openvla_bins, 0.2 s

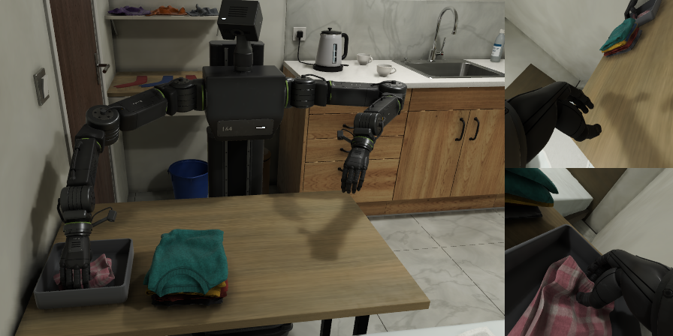R -397 276 1065, -2 93 38, 18 37 -91, 29, tips 12 19 104, 18 60 105, 3 60 105, -11 61 102, -23 62 92. L 276 55 1294, -10 96 27, 41 -21 89, 29, tips 12 -19 104, 18 -61 105, 3 -61 105, -11 -61 102, -23 -63 92. Base. Camera 1489, 2 -91 -42

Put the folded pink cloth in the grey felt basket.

128 127 127 127 128 128 93 128 128 128 128 129 128 128 129 128 128 128 128 128 128 128 128 128 128 128 128 128 93 128 128 128 128 128 128 128 128 128 128 128 128 128 128 128 128 128 128
